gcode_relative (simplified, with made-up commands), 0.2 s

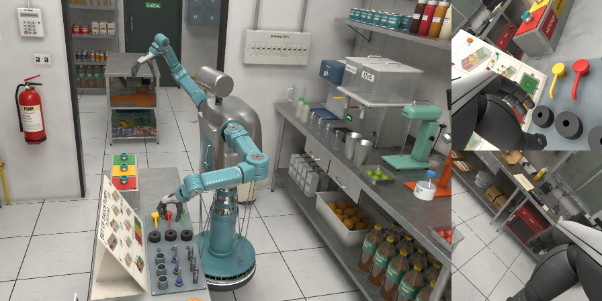R 403 -409 487, 0 0 -100, 100 0 0, 96, tips 15 -12 123, 21 106 124, 4 106 125. L 442 493 128, 0 -1 -100, -73 69 -1, 41, tips 15 -19 124, 24 -75 125, 6 -75 125. Base. Camera 731 1739 1039, -34 -84 -42, -94 34 8

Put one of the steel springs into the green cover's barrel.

T2 G91 G1 X-17.8 Y43.1 Z-9.7 A0.0 B0.0 C-0.8 S40.7
